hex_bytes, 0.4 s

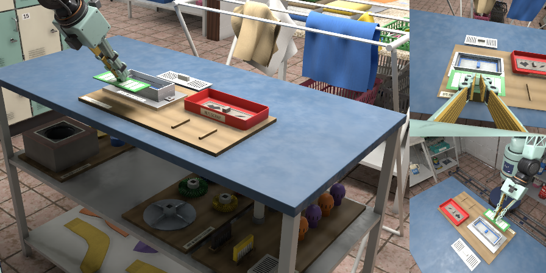R -250 527 1456, 38 81 45, 76 0 -65, 13. Camera 645, 0 45 89, 100 0 0

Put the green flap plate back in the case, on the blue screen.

B178019A87D18957DDFFF
